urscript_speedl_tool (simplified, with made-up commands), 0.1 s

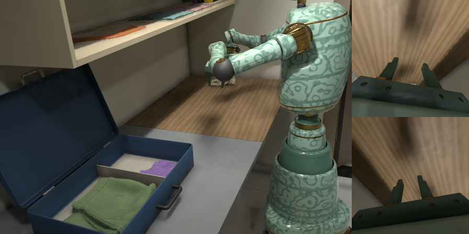R 232 564 1907, -22 98 -1, 82 18 -54, 36. L 164 565 1720, -3 93 35, -92 -17 36, 60. Base. Camera 748, -3 39 92, 100 9 0

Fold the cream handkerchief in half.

right: speedl(in_tool([0.073, -0.039, -0.001, 0.10, 0.00, 0.61]), a=5)
right: rq_move(172)
left: speedl(in_tool([0.000, 0.000, 0.000, 0.00, 0.00, 0.00]), a=5)
left: rq_move(116)
set_base([0.000, 0.000, 0.00])
